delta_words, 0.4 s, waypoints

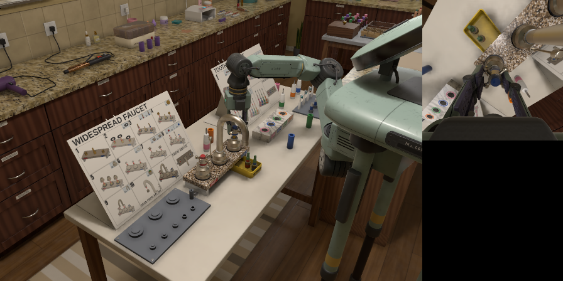R 94 671 1137, 0 100 0, -98 0 -18, 37. Base. Camera 1664, 0 54 84, 100 0 0

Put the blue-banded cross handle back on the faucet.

R down 10 away 1 tipaway 0 close 10 B500500500
